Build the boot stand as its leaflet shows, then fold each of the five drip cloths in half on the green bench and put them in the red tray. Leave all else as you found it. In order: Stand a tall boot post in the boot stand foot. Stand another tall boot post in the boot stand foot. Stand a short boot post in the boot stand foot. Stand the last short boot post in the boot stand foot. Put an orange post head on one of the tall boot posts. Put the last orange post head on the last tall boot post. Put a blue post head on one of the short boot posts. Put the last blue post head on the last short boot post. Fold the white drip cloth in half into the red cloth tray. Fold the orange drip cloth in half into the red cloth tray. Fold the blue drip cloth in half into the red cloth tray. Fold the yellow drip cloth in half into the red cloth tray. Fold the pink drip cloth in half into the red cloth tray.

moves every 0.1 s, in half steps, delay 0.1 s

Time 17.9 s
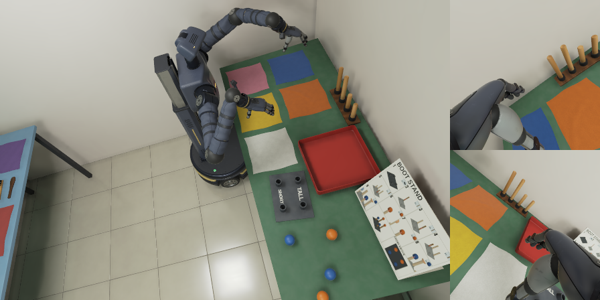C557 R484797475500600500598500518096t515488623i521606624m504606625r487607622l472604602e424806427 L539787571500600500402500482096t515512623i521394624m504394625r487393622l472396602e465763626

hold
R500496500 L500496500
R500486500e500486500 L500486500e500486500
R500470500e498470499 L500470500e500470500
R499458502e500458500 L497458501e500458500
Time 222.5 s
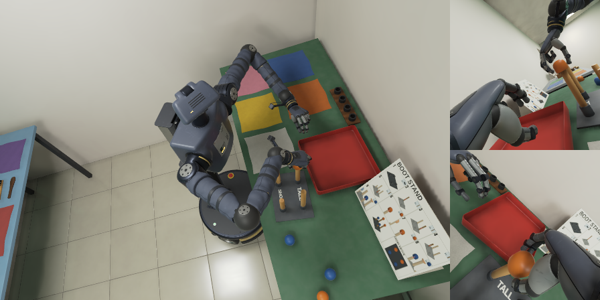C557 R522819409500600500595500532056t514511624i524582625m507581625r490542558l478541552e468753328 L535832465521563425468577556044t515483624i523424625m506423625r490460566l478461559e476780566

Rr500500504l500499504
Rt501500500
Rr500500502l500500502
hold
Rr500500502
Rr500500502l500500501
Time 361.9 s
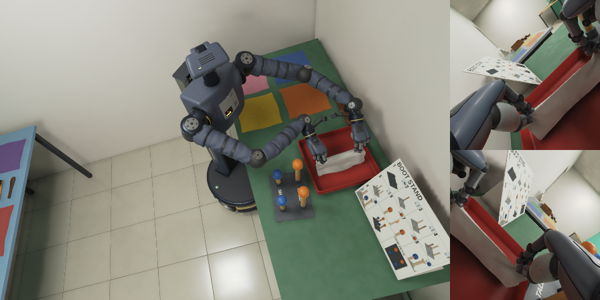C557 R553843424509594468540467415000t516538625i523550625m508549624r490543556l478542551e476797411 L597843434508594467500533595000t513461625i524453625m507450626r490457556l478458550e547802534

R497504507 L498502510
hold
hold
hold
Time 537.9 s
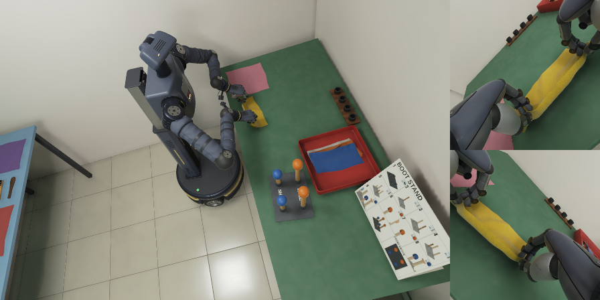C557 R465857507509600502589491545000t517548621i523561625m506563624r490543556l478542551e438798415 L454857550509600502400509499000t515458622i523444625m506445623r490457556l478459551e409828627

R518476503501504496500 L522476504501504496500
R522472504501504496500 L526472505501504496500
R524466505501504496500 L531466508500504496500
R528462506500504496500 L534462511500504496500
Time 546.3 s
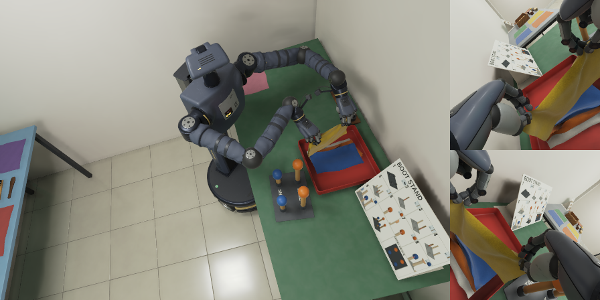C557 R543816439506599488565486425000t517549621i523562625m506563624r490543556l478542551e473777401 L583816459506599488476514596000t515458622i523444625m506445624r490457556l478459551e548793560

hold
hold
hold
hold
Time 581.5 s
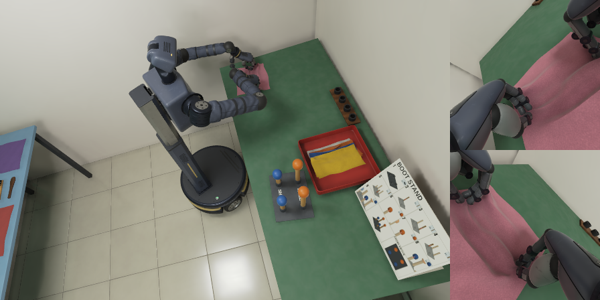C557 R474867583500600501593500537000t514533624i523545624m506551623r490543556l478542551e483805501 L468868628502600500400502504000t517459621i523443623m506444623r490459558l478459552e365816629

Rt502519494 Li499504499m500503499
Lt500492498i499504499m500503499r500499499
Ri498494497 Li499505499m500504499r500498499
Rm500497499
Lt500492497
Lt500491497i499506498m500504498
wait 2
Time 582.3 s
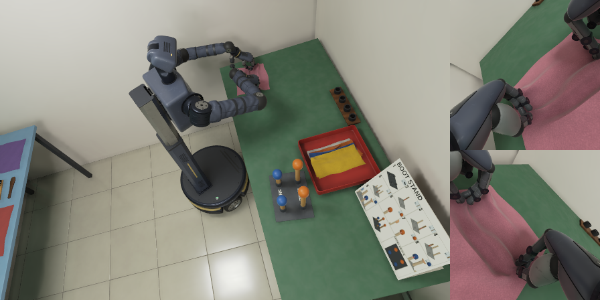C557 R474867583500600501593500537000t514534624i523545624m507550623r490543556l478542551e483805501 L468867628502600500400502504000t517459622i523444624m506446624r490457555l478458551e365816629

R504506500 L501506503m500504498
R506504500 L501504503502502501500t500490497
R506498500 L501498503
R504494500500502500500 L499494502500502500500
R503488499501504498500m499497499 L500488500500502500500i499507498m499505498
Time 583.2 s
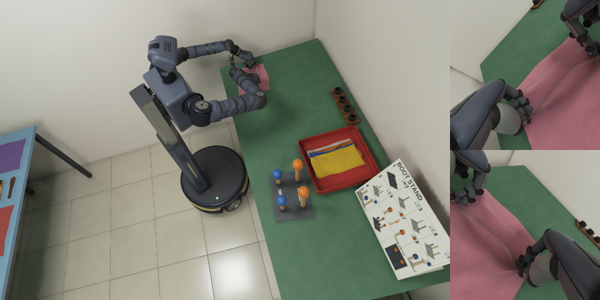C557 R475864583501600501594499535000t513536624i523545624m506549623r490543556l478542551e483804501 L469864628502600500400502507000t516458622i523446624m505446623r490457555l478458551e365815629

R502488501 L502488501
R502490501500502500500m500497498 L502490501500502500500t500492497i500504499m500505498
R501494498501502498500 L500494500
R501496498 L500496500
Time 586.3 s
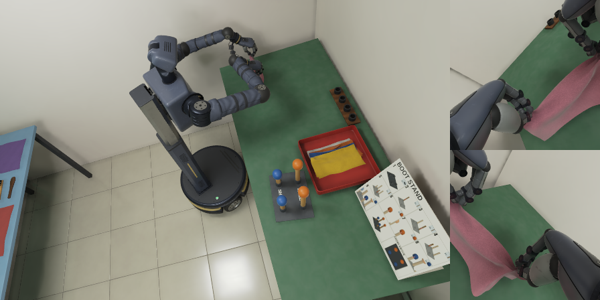C557 R483840585511599501593490535000t513536624i523545624m506549623r490543556l478542551e488792501 L476840629511599502401511506000t517455622i524447624m506448624r490457555l478458551e369808632

R528482504 L526482504500498496500
R528482504501500496500 L526482505500498496500
R526482504501498496500 L524484505501500496500
R523484502500498496500 L520486503501500496500
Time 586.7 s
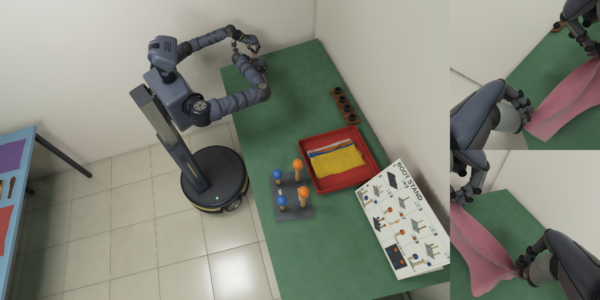C557 R490835586514599503592486536000t513536624i523545624m506549623r490543556l478542551e489788500 L483835631514599502401514505000t517455622i524448624m506448624r490457555l478458551e374807632

R519488501500500496500 L516486502501498496500
R514490503 L515488501
R510492502501500498500 L510492502501500498500
R508494501 L508496501501500498500
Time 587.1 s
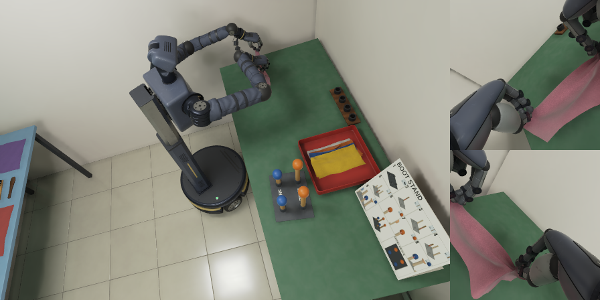C557 R494833587516599503592484536000t513536624i523545624m506549623r490543556l478542551e490787499 L486832631516599503401516505000t517455622i524447624m506448624r490457555l478458551e377806631

hold
hold
hold
hold
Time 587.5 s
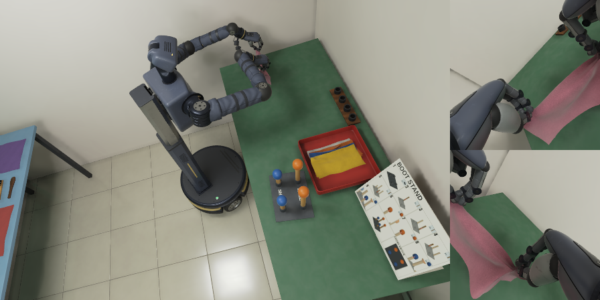C557 R495832587517599503592484536000t513536624i523545624m506549623r490543556l478542551e490786499 L487832631517599503402517505000t517455622i524447624m506448624r490457555l478458551e378806631

hold
hold
hold
hold
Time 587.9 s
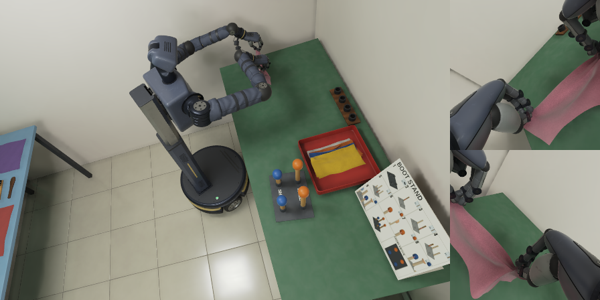C557 R495832587517599503592483536000t513536624i523545624m506549623r490543556l478542551e490786499 L487832631517598503402517505000t517455622i524447624m506448624r490457555l478458551e378806631

hold
hold
R500500500
hold
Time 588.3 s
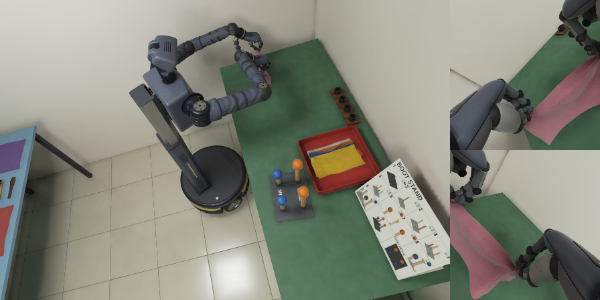C557 R495832587517599503592483536000t513536624i523545624m506549623r490543556l478542551e490786499 L487832631517598503402517505000t517455622i524447624m506448624r490457555l478458551e378806631

hold
hold
hold
hold
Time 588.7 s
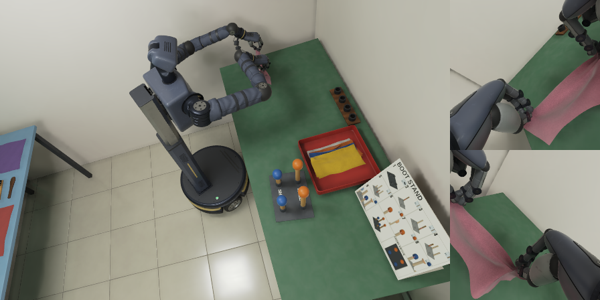C557 R495832587517599503592483536000t513536624i523545624m506549623r490543556l478542551e490786499 L487832631517598503402517505000t517455622i524447624m506448624r490457555l478458551e378806631

hold
hold
hold
hold
hold
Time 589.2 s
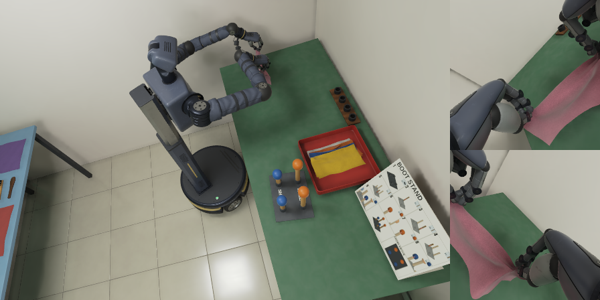C557 R495832587517599503592483536000t513536624i523545624m506549623r490543556l478542551e490786499 L487832631517598503402517505000t517455622i524447624m506448624r490457555l478458551e378806631

R503500499 L503500499
R508502497 L507500498
R513504494 L512500496
R517506494 L517502494
R522506493 L522502491
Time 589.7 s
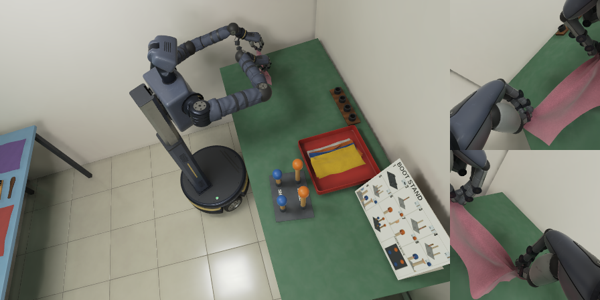C557 R497833586517599503592483537000t513536624i523545624m506549623r490543556l478542551e490787498 L489832631517599503402517505000t517455622i524447624m506448624r490457555l478458551e379806630

R525506490 L524502492
R528508489 L528502489
R530510490 L530504490
R532510489e506496483 L532504489
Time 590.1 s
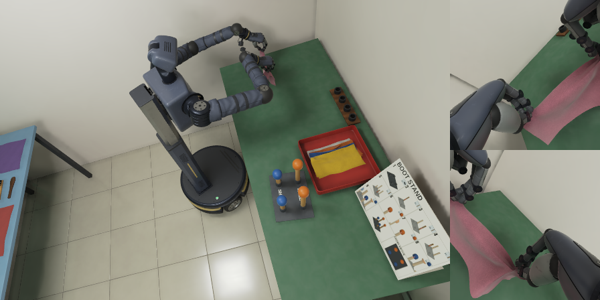C557 R501834584517599503592484536000t513536624i523545624m506549623r490543556l478542551e491787495 L494833629517599503401517505000t517454622i524447624m506448624r490457555l478458551e384806628

R530512490 L530506490
R522520493501500498500 L522514493501500498500
R512528496 L512522496
R500528500501500498500 L497524501501500498500
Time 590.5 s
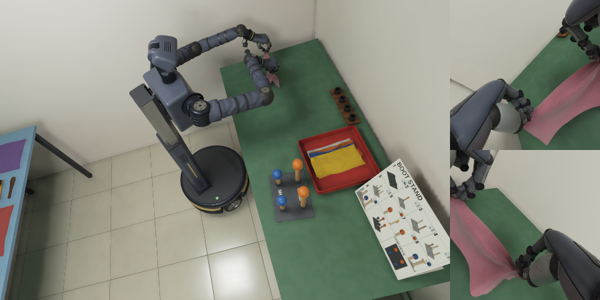C557 R508838582517598503592483536000t513536624i523545624m506549623r490543556l478542551e492788493 L500835627517598503402517505000t517454622i524447624m506448624r490457555l478458551e390805625

R488526504501500496500 L485522505500500496500
R474518507 L476512508
R466506511 L469506510e466502517
R466500511 L466500511
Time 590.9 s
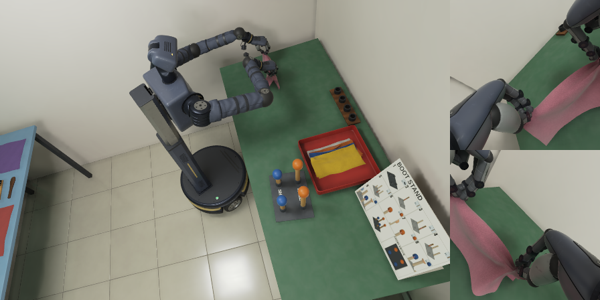C557 R505843583519598503591481536000t513536624i523545624m506549623r490543556l478542551e491791493 L497839628519598503402519505000t517454622i524447624m506448624r490457555l478458551e386808625

R466502511 L466502511i498506498
R467502509501500498500 L466502511501500498500
R464502510e493498519 L467502509
R465502508 L467502509
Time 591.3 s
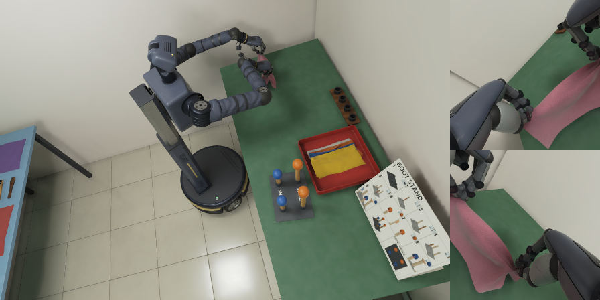C557 R497843586520598504591480536000t513536624i523545624m506549623r490543556l478542551e489792497 L490840630520598504402520505000t517454622i523447625m506448624r490457555l478458551e379809629

R466502506 L466504506
R467504503498500499500 L466506504
R468504501 L466508500
R466506500501500498500 L466510500501500498500
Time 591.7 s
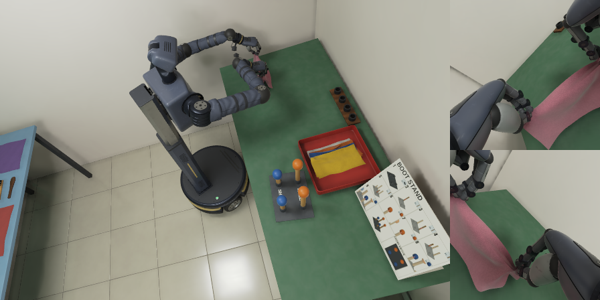C557 R491844587520598503591480536000t513536624i523545624m506549623r490543556l478542551e488793501 L483840632520598504402520505000t517454622i523447625m506448624r490457555l478458551e371809631

R466506500 L466510500
R467506498 L467512498
R467504498 L467510498
R469506497 L469510497
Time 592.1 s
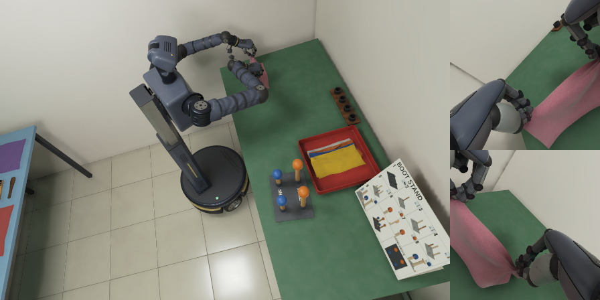C557 R483845587521598504591479536000t513536624i523545624m506550623r490543556l478542551e486795503 L475843631521598504402521505000t517454622i523447625m506448624r490457555l478458551e363810632

R471506498 L473508498
R477504498499500497500 L477508500
R481502499 L481506499499500497500
R485502499 L485504499
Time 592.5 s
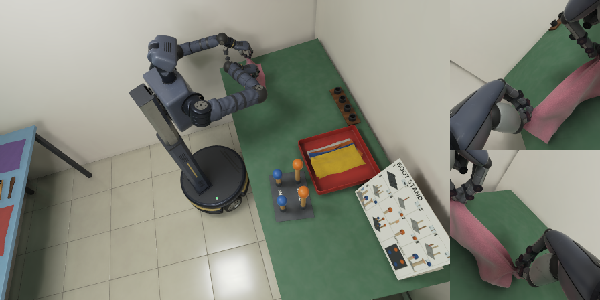C557 R478846586521598504591479536000t513536624i524545624m506550623r490543556l478542551e484796505 L470845631521598504402521505000t517454622i523447625m506448624r490457555l478458551e357811633

R490502498e499496504 L490502498
hold
hold
R500500500
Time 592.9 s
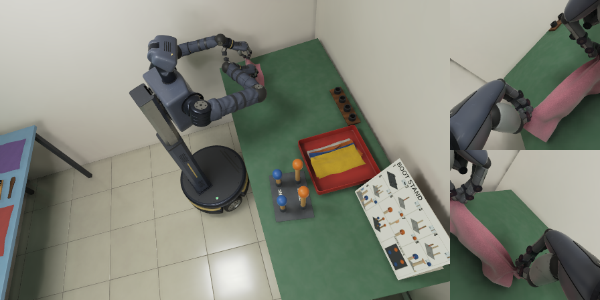C557 R476847586522597503591478536000t513536624i524545624m506550623r490543556l478542551e484796506 L468845631522597504403522505000t517454622i523447625m506448624r490457555l478458551e354811633

L500500500
hold
hold
hold
hold
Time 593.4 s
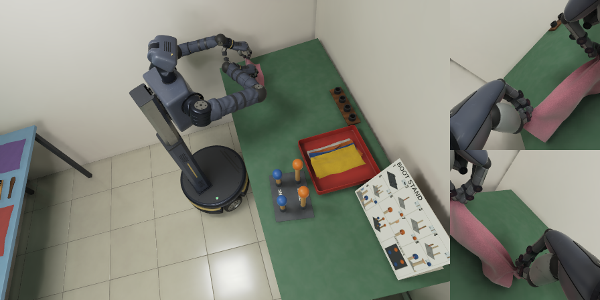C557 R476846586522598503591478536000t513536624i524545624m506550623r490543556l478542551e484796506 L468845631522597504403522505000t517454622i523447625m506448624r490457555l478458551e354811633

hold
R496500499 L496502500
R492502499 L492502499
R487504500 L488504498
R484506498 L484506496
R480508497501500498500 L480510497
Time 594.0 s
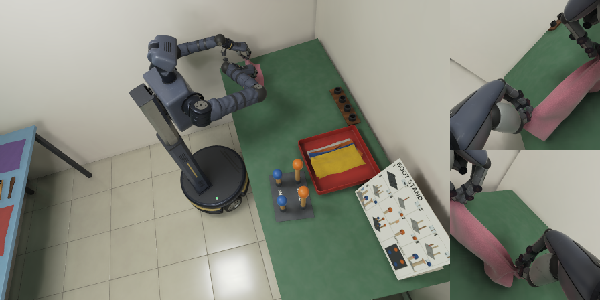C557 R474847586522598503591478536000t513536624i524545624m506550623r490543556l478542551e483797507 L466846631522597504403522505000t517454622i523447625m506448624r490457555l478458551e353811633

R476510495 L475510497501500498500
R474510496 L474510496
R472510496 L472512496
R472512496 L471514498
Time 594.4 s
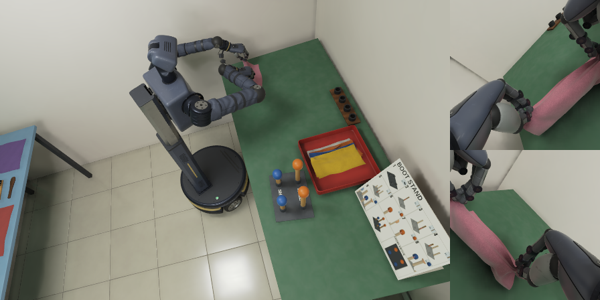C557 R469849585523597504590478536000t513536624i524545624m506550623r490543556l478542551e481799508 L462848630523597504403523505000t517454622i523447625m506448624r490457555l478458551e347810633

R472514496 L474516496
R474516496 L474516496
R474518496e489508511 L474518495
R476520495 L476520495
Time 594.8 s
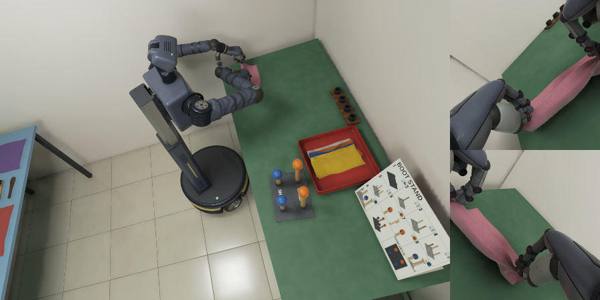C557 R464851585523597504590477536000t513536624i524545624m506550623r490543556l478542551e479802510 L456851629523597504403523505000t517454622i523447625m506448624r490457555l478458551e341810632

R476520495 L478520496499500502500
R478520496499500502500 L477520498
R478520496 L478522496501500503500
R476520495499500502500 L476522495
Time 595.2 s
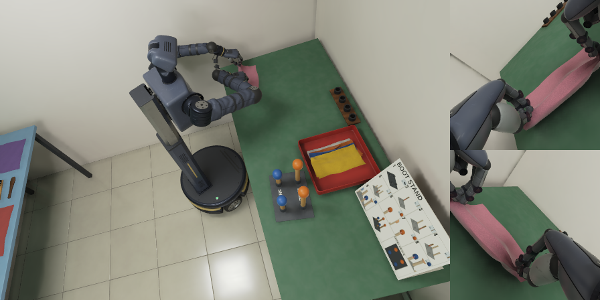C557 R458856584522597504590478536000t513536624i524545624m506550623r490543556l478542551e477804512 L451856629523597504403523504000t517454622i523447625m506448624r490457555l478458551e337809632

R476520495 L476520495499500502500
R478518496501500503500 L476520495
R478518496 L478520496499500504500
R476518495499500504500 L478518496
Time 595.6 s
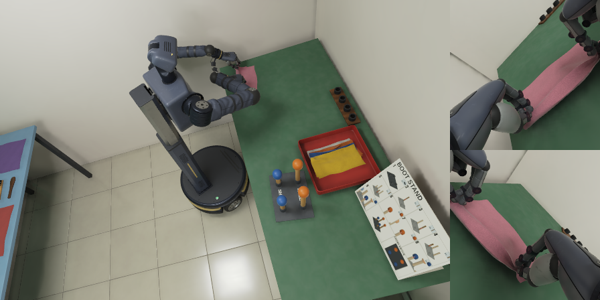C557 R453860583521598504591479536000t513536624i524545624m506550623r490543556l478542551e474808513 L445860628522598504402521505000t517454622i523447625m506448624r490457555l478458551e333809631

R478516496499500504500 L480516497499500504500
R482512497500500504500 L482512497499500504500
R486510497500500504500 L484510496500500504500
R490506498 L488506498
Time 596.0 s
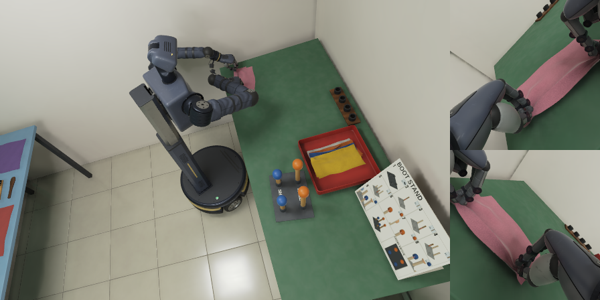C557 R449864582519598503591482536000t513536624i524545624m506550623r490543556l478542551e472811513 L441864627519598503402519504000t517454622i523447625m506448624r490457555l478458551e330808631

R493504497499500502500e499498504 L492504499499500502500
hold
hold
hold
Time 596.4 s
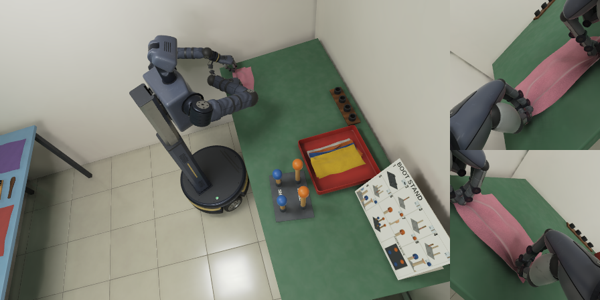C557 R447865582517599503592483536000t513536624i524545624m506550623r490543556l478542551e471811513 L439865626517598503402517504000t517454622i523447625m506448624r490457555l478458551e329807631

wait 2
L500502500497502503500t500494498i499505498m500504498r500500501
L498504499492502503500t499505501i500497500m500496500r500502504l501501503
R500500500 L496502500494500504500t498517503i501489501m501486501r500502508l501502507
L494500500498500506500t498520503i500489501m500484501r500502508l500502505
